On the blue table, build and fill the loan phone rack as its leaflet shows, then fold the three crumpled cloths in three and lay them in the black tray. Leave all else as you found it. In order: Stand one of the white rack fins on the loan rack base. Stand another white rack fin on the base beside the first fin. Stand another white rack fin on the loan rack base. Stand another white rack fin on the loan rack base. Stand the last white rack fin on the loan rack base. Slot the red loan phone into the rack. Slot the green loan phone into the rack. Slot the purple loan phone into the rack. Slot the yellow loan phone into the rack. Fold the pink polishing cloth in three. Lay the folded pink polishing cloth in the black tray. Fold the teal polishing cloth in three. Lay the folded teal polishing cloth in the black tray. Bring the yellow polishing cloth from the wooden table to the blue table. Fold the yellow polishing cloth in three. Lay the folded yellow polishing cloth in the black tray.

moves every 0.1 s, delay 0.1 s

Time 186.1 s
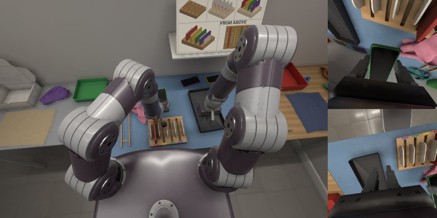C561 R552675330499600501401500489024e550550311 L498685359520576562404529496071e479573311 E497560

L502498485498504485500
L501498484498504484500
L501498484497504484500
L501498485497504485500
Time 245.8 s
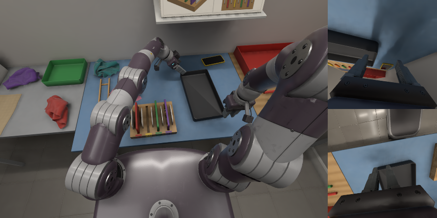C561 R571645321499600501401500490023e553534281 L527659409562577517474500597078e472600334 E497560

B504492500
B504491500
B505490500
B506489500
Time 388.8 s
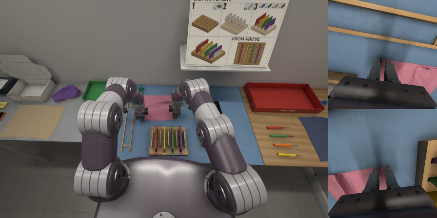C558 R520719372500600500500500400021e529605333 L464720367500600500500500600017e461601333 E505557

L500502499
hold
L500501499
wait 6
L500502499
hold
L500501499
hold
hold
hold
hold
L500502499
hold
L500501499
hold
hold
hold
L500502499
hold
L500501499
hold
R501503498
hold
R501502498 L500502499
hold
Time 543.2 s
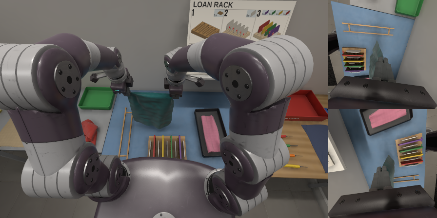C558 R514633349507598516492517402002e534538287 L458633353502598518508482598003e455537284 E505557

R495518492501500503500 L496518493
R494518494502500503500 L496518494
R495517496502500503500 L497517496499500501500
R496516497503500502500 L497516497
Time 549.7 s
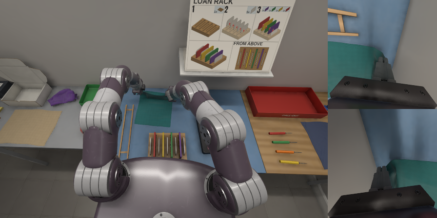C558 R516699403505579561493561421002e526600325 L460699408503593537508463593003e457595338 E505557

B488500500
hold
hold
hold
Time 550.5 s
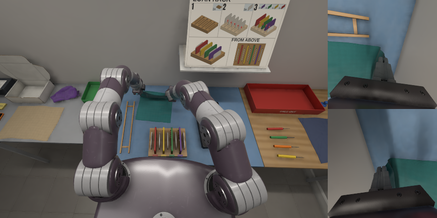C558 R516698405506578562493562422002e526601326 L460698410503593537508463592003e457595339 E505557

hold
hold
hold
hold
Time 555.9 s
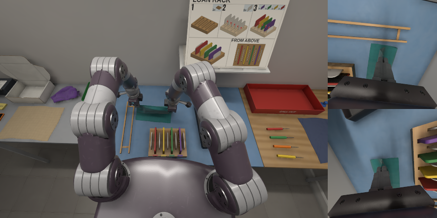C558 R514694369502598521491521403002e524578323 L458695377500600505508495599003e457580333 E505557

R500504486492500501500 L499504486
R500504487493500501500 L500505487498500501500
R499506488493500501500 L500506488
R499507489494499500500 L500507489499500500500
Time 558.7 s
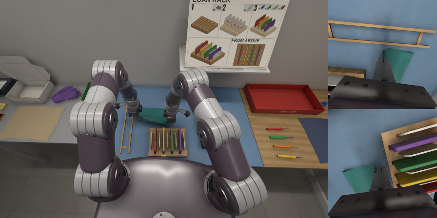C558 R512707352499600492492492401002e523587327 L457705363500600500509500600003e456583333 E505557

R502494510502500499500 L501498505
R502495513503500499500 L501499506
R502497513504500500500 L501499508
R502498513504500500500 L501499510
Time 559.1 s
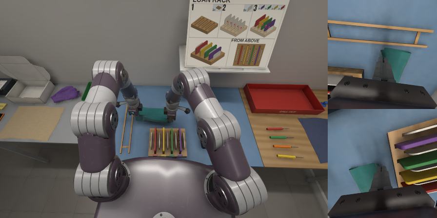C558 R512705357500600496491496400002e523587327 L457705366500600500509500600003e456584334 E505557

R502499514504500500500 L501501510
R501500514 L501502510
R502500514 L501502510
R502503513 L501503510
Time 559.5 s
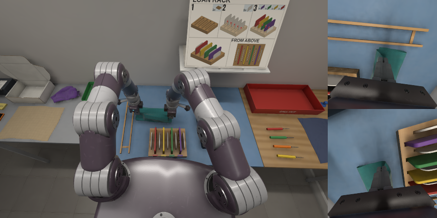C558 R513705363500600500492500400002e524588328 L457705370500600500509500600003e457586335 E505557

R501505512 L501505510
R501506510 L501506509
R501506510 L501507508
R502507508 L501507507
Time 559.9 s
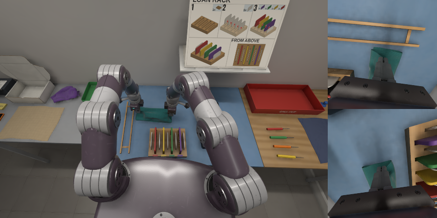C558 R513708369500600500492499400002e525593329 L458708375500600500509500600003e457590337 E505557

R502508507 L501507506
R501508506 L501507505
R501508505 L501506505
R501505503
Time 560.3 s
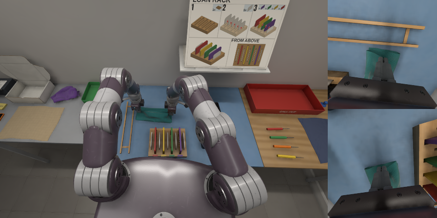C558 R513712372500600500492500400002e526599331 L458712378500600500509500600003e457595338 E505557

L500501499
hold
hold
hold
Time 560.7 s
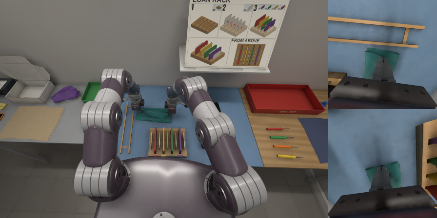C558 R514713373500600500492500400002e526601331 L458713379500600501509499600003e457597339 E505557

R501501501 L501500501
R501503503500500500512 L501502503500500500512
R501502504 L501502505
R501500506501500500524 L501501506500500500513
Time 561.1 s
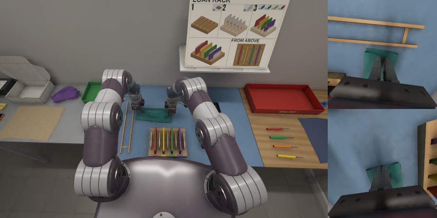C558 R514714374500600500492500400013e526602331 L458713380500600500509500600015e457598339 E505557

R501499506 L501499506
R501499506500500500508 L501498506500500500508
R501498505 L501499505
R501498504 L501498504
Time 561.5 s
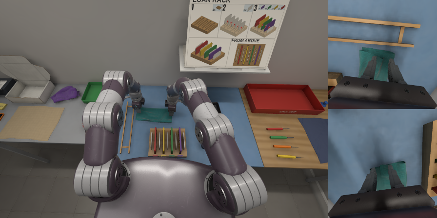C558 R514714377500600500492500400034e526604332 L458714383500600500509500600034e457600340 E505557

L501498502
R500499500
hold
hold
R497499499 L503501499499500500500
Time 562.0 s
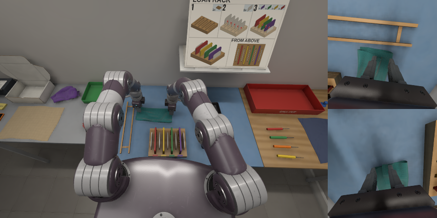C558 R514714378500600500492500400034e527605332 L459714384500600500509500600034e457601340 E505557

R493500500499500500500 L506503498498500500500
R489502500498500500500 L507506497497500501500
R488503499497500501500 L507508498497500501500
R490504499 L505507499
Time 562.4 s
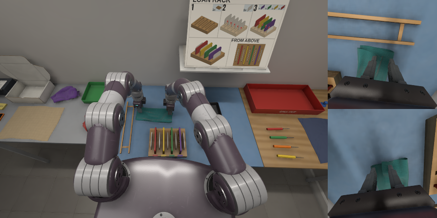C558 R511714379500600498492498400034e525608332 L460715383500600497509503600034e459603341 E505557

R494506499499500500500 L502505499
R497506499
R499504499
R500502499500500500497
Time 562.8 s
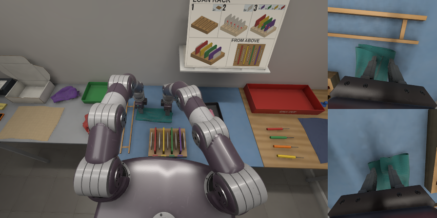C558 R508717379500600496491496400034e524613331 L462718383499600496509504600034e459606341 E505557

R501500499500500500496
R501499499
R501499499500500500503
hold
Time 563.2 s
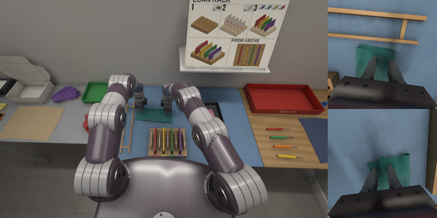C558 R508718379500600496491496400030e524614331 L461718383499600496509504600034e459606341 E505557

hold
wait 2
R501501498 L500501499
R501503498 L500503499
R500504499 L501503499
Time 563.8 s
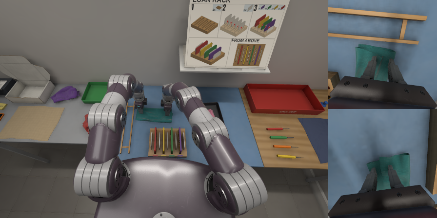C558 R508718379500600496491496400033e524615331 L461718383499600496509504600034e459607341 E505557

R500503499 L501502499500500500497
hold
hold
hold
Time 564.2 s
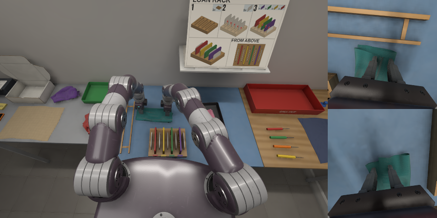C558 R508719379500600496491496400033e524616331 L461720383499600495509505600031e459608341 E505557

hold
hold
L500499499501500500503
R501501498 L500500499
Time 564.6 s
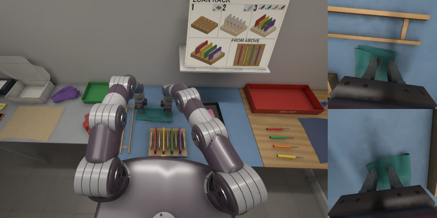C558 R508719379500600496491496400033e524616331 L461720383499600496509504600031e459608341 E505557

R501502498501500501500 L501502499
R501502498502500501500 L501503499500500500497
L501504499
R501503498
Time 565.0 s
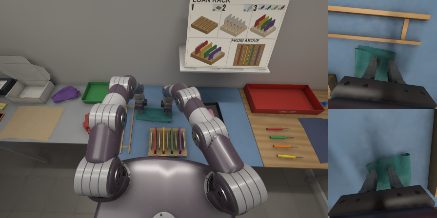C558 R508720379499600498492498400033e524615332 L461720384499600496509504600031e459609341 E505557

L500504498
hold
hold
R501503498499500499495 L500504498500500499497
R501504499 L500503499499500499500
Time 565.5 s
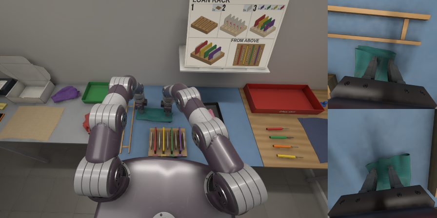C558 R507720380499600498492498400031e524615332 L461720384499600497509503600031e459609342 E505557

R501503499500501499495 L501503499499500499494
R501503499
R501503499500500500494 L500503498500500500495
L501503499
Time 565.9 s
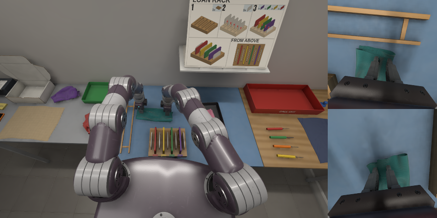C558 R508720380501600498491498400019e523616332 L461720385500600496509504600019e459609342 E505557

L501503499500500500497
R501503500
R501503500500500500494 L500503499500500500496
hold
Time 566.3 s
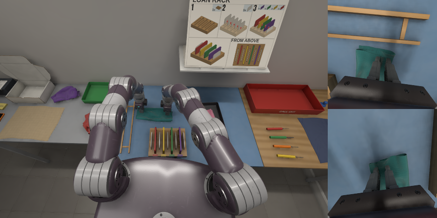C558 R508720380501600498491498400014e523616332 L461720385500600497509503600015e459609342 E505557

hold
hold
R501504499500500501493 L500503499500500499493
R501503499500500501493 L500503499500500499493
R501504499500500500495 L500503499500500500494
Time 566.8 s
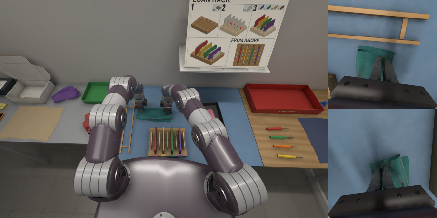C558 R508720380500600498491498400009e523616332 L461720385500600497509503600012e459609342 E505557

R501504499500500500495 L500503499500500500494
L501503499499500500494
R501504499
L500503499
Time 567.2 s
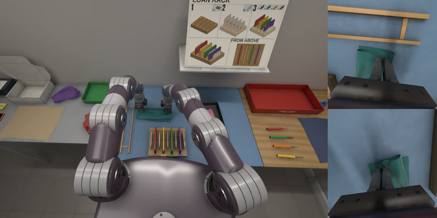C558 R508719380500600498491498400007e523616332 L461720385500600496509504600011e459610342 E505557

hold
hold
R500500498 L500498498501499500500
R500497497501500500500 L500493497
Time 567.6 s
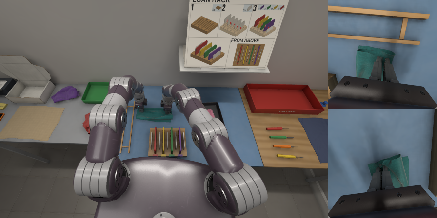C558 R508719380500600498491498400007e523616332 L461720385500600496509504600011e459610342 E505557

R500494495 L500489496501500499500
R500489494501499500500 L500486494502500499500
R500485492502499500500 L500484492502499500500
R500482491 L500482491
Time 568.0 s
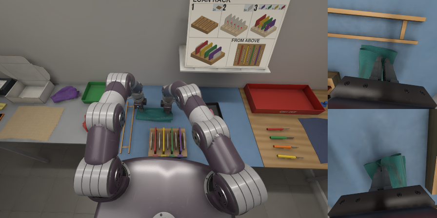C558 R508716378500600499492499400002e523611331 L461716382501600499508501600011e459603340 E505557

R500480490 L500480490501500500500
R499480490 L499481488
R500487493 L499487492
R500495496
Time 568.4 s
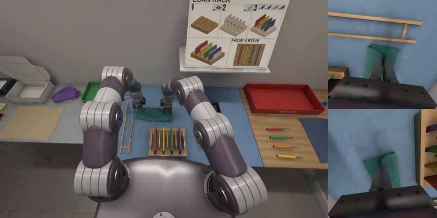C558 R507708374500600501492501400002e522599330 L461708379501600500508499600011e458593338 E505557

hold
hold
R501500499 L501499499
hold
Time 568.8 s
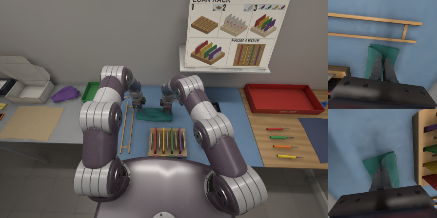C558 R507708374500600500492500400002e522598329 L461708378501600500508500600011e458593338 E505557

L501499498
L501499498
hold
L501499499
hold
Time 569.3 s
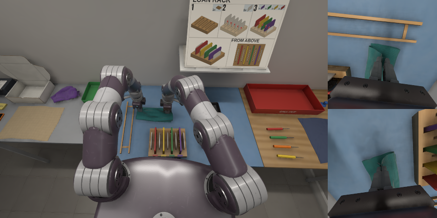C558 R507708374500600500492500400002e522598330 L461708378501600500508500600011e459592338 E505557

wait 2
R501499496 L501499496 B502501500
R502499493 L502499493 B505501500
R502499491 L502499491 B509502500
R502500489 L502500489 B511503500
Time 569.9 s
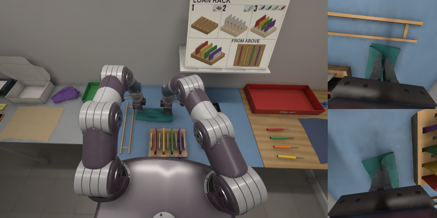C558 R508708372500600500492500400002e522597329 L461707377501600500508500600011e459592337 E505557

R502500488 L502500487 B512503500
R502499488 L502499487 B512503500
R502498489 L502498489 B510503500
R502498492 L502499491 B507502500
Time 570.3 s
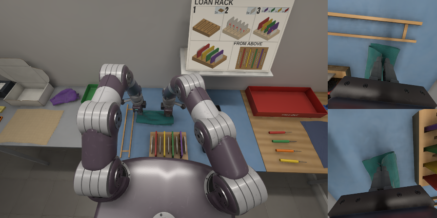C558 R508708367500600500492500400002e522594327 L462708371501600500508500600011e460589335 E505557

R502499494
hold
hold
hold
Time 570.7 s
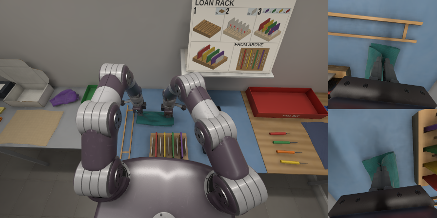C558 R508708365500600500492500400002e522593328 L462708370501600500508500600011e460588335 E505557

hold
R501503504 L501503505
R501506508 L501507509500500501500
R502508509 L501509510
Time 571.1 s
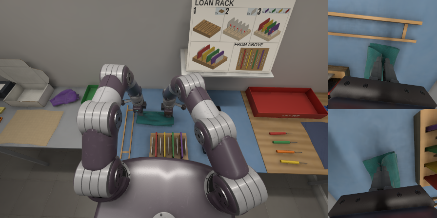C558 R509709367500600500492500400002e522594328 L462709372501600500508500600011e460590336 E505557

R502508508 L501510508
R501509506 L501510506
R500508505500500500514 L501508505501501500510
R501505505 L501505505501501500509
